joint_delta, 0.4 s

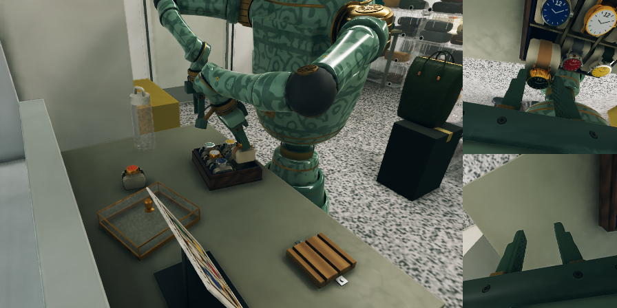R joints 106 44 -125 136 -130 78 82, 318 -181 113, -1 0 -100, 17 99 0, 41. L joints 84 27 -97 110 133 -108 109, 313 89 120, -43 7 -90, -15 -99 0, 36. Torso joints 312. Base. Camera 782 761 539, -47 -73 -49, -85 52 3

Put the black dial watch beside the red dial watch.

L459494492471454516471498 B500500500
